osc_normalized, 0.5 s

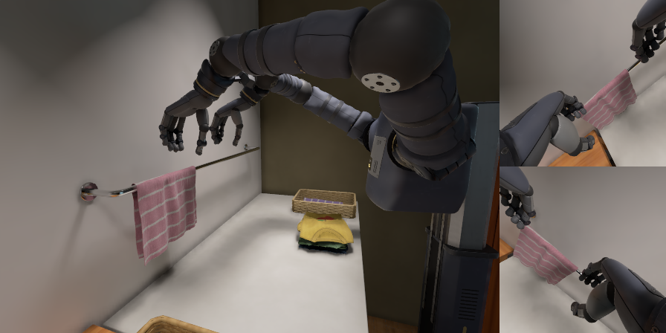R 563 63 434, 11 -2 -99, 99 -4 11, 43, tips 14 18 124, 21 76 126, 4 76 126, -13 77 121, -27 78 110. L 592 257 434, 11 -2 -99, -96 25 -11, 44, tips 15 -18 124, 21 -76 125, 4 -76 125, -13 -76 122, -28 -78 109. Base. Camera 318 805 492, 22 -96 -18, -97 -22 -3

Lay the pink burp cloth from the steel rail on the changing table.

[0.358, 0.102, -0.061, 0.001, -0.012, 0.014, 0.09, 0.000, 0.000, 0.000, 0.000, 0.000, 0.000, 0.000, 0.000, 0.000, 0.000, 0.000, 0.000, 0.000, 0.000, 0.000, 0.357, 0.092, -0.068, -0.007, -0.014, -0.001, 0.09, 0.000, 0.000, 0.000, 0.000, 0.000, 0.000, 0.000, 0.000, 0.000, 0.000, 0.000, 0.000, 0.000, 0.000, 0.000, 0.000, 0.000, 0.000]
